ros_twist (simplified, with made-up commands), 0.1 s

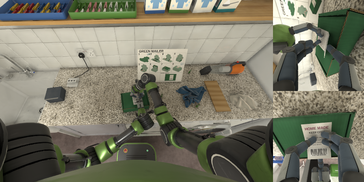R 516 -7 88, 2 0 -100, 18 -98 0, 12, tips 0 -14 142, 12 15 144, -12 15 144. L 447 -18 115, 92 17 -36, -36 -7 -93, 36, tips 0 31 148, 12 -23 147, -12 -23 147. Base. Head 0 60. Camera 100 0 895, 50 0 -87, 0 -100 0

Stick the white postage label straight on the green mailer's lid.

right_twist: {linear: {x: -0.004, y: 0.001, z: 0.002}, angular: {x: 0.00, y: 0.00, z: 0.00}}
right_gripper: {position: 0.025}
right_thumb: {thumb_x: 0.000, thumb_y: 0.000, thumb_z: 0.000}
right_index: {index_x: 0.000, index_y: 0.000, index_z: 0.000}
right_middle: {middle_x: 0.000, middle_y: 0.000, middle_z: 0.000}
left_twist: {linear: {x: -0.106, y: -0.014, z: 0.001}, angular: {x: 0.00, y: 0.00, z: 0.00}}
left_gripper: {position: 0.021}
left_thumb: {thumb_x: 0.000, thumb_y: -0.010, thumb_z: -0.002}
left_index: {index_x: 0.000, index_y: 0.000, index_z: 0.000}
left_middle: {middle_x: 0.000, middle_y: 0.000, middle_z: 0.000}
cmd_vel: {linear: {x: 0.000, y: 0.000}, angular: {z: 0.00}}
head: {pan: 0.00, tilt: 0.00}
